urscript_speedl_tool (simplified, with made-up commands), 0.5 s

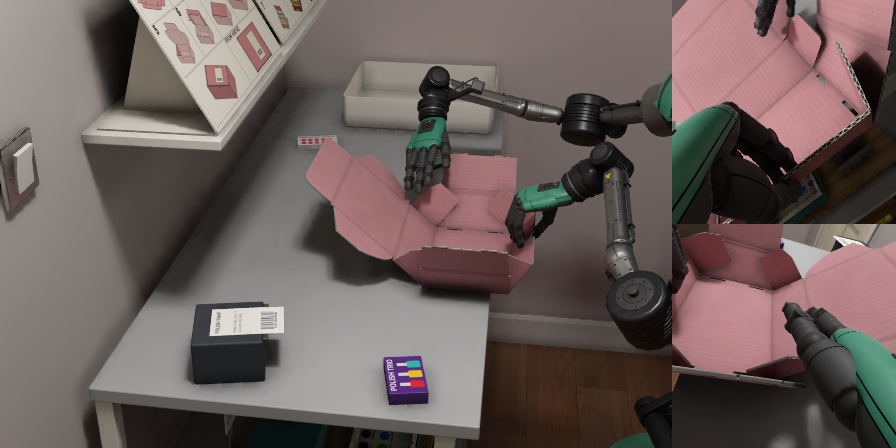R 206 836 1814, 25 92 -29, -48 -14 -87, 28, tips 56 104 74, 27 143 97, 6 150 107, -17 145 98, -32 104 103. L 340 863 1625, -19 98 4, 94 19 -29, 0, tips 15 -38 124, 21 -54 125, 4 -53 125, -13 -50 122, -28 -51 109. Base. Camera 1706, -1 45 89, 100 2 0

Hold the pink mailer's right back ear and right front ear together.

right: speedl(in_tool([-0.001, 0.001, 0.005, 0.00, 0.00, 0.00]), a=5)
right: rq_move(181)
right: set_thumb([0.000, 0.000, 0.000])
right: set_index([0.000, 0.000, 0.000])
right: set_middle([0.000, 0.000, 0.000])
right: set_ring([0.000, 0.000, 0.000])
right: set_little([0.000, 0.000, 0.000])
left: speedl(in_tool([-0.003, -0.025, 0.001, -0.69, 0.05, 0.08]), a=5)
left: rq_move(254)
left: set_thumb([0.005, -0.033, -0.022])
left: set_index([-0.002, 0.020, -0.011])
left: set_middle([0.000, 0.012, -0.005])
left: set_ring([0.002, 0.009, -0.006])
left: set_little([0.000, 0.000, 0.000])
set_base([0.000, 0.000, 0.000])
